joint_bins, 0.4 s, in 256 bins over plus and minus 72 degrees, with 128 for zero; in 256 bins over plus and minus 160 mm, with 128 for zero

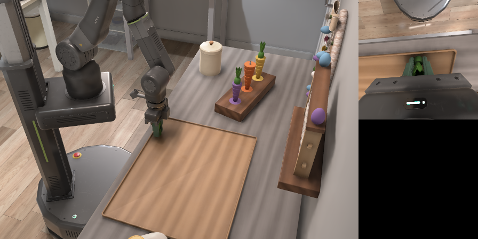R joints 36 43 111 0 26 -6, 323 -269 21, 0 0 -100, 50 87 0, 22. Torso joints 412. Base. Camera 229 -1293 934, 13 76 -64, 98 -18 -1

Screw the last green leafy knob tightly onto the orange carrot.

127 118 127 128 140 126 0 128 128 128 128
